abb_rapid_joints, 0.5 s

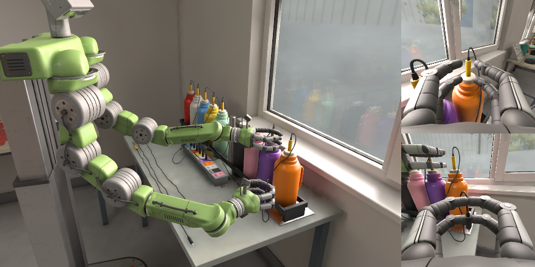R joints 33 -12 57 42 111 -70 16, 655 -313 219, 90 44 0, 44 -90 -1, 0, tips 18 -6 130, 18 5 130, -18 10 128, -18 -10 128. L joints -24 18 37 44 53 -16 44, 765 -154 315, 83 -56 0, -56 -83 -2, 21, tips 19 18 147, 18 -18 146, -18 -19 146, -18 18 146. Torso joints 684. Base. Camera 233 -1089 791, 22 89 -39, 97 -24 -1
T_ROB_R: MoveAbsJ [32.9,-11.6,56.7,42.3,110.6,-69.7,16.4], vmax, fine, tool0;
T_ROB_R: g_MoveTo 0.0;
T_ROB_R: Set_thumb [18.5,-5.7,129.8];
T_ROB_R: Set_index [18.4,5.3,129.9];
T_ROB_R: Set_middle [-18.4,10.2,128.5];
T_ROB_R: Set_ring [-18.4,-10.3,128.4];
T_ROB_L: MoveAbsJ [-23.7,18.0,37.5,43.8,53.5,-16.3,44.4], vmax, fine, tool0;
T_ROB_L: g_MoveTo 20.7;
T_ROB_L: Set_thumb [18.7,18.4,146.7];
T_ROB_L: Set_index [18.4,-18.3,146.4];
T_ROB_L: Set_middle [-18.4,-18.7,146.3];
T_ROB_L: Set_ring [-18.4,17.9,146.4];
Set_torso [684.1];
Set_base [0.0,0.0,0.0];

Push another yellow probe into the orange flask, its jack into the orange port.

T_ROB_R: MoveAbsJ [21.7,-19.1,58.0,48.4,108.8,-64.0,14.3], vmax, fine, tool0;
T_ROB_R: Set_thumb [18.8,14.3,112.5];
T_ROB_R: Set_index [18.4,-25.3,102.1];
T_ROB_R: Set_middle [-18.4,-18.4,104.8];
T_ROB_R: Set_ring [-18.4,18.3,104.8];
T_ROB_L: MoveAbsJ [-15.5,-7.7,52.2,62.8,59.7,-30.7,49.2], vmax, fine, tool0;
T_ROB_L: Set_thumb [18.8,19.0,146.7];
T_ROB_L: Set_index [18.4,-19.1,146.5];
T_ROB_L: Set_middle [-18.4,-18.8,146.2];
T_ROB_L: Set_ring [-18.4,17.8,146.4];
